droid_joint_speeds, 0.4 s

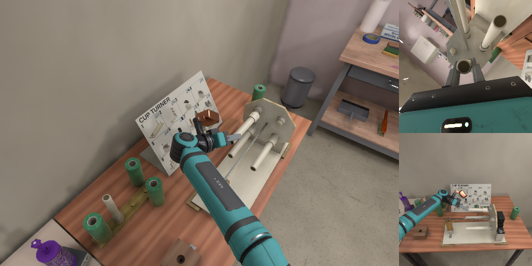R joints 44 9 90 -72 85 44, 415 -636 252, -63 -70 -33, 61 -19 -77, 26. Base. Camera 373 -38 948, 19 -63 -76, -95 -31 2

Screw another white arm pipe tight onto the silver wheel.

[0.00, 0.00, 0.01, 0.00, 0.00, 0.01, 1.00, 0.000, 0.000, 0.000]
